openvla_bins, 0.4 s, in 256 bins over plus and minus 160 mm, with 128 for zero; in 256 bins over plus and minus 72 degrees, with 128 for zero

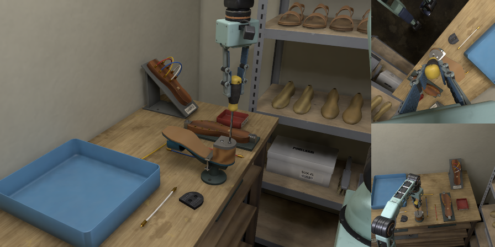R 133 -100 949, 1 89 45, -89 21 -41, 31. Base. Camera 657, 0 -89 -45

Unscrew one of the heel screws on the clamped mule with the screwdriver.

128 129 127 128 210 169 39 128 128 128
